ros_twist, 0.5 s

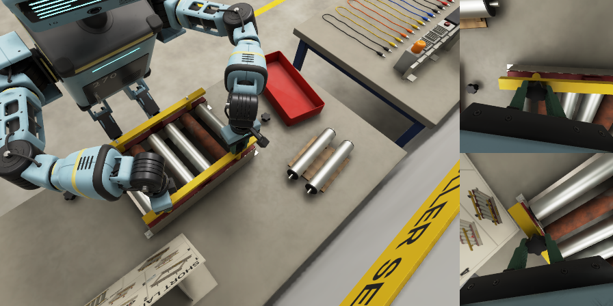R 614 -151 947, 0 1 -100, -94 35 0, 33. L 617 137 946, 0 0 -100, -18 -98 0, 33. Base. Camera 920 -201 1716, -35 34 -87, 66 75 3

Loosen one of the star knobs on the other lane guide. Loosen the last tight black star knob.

right_twist: {linear: {x: -0.001, y: 0.001, z: 0.000}, angular: {x: 0.00, y: 0.02, z: 2.13}}
right_gripper: {position: 0.023}
left_twist: {linear: {x: 0.000, y: 0.000, z: 0.000}, angular: {x: -0.02, y: -0.02, z: 1.86}}
left_gripper: {position: 0.024}
cmd_vel: {linear: {x: 0.000, y: 0.000}, angular: {z: 0.000}}
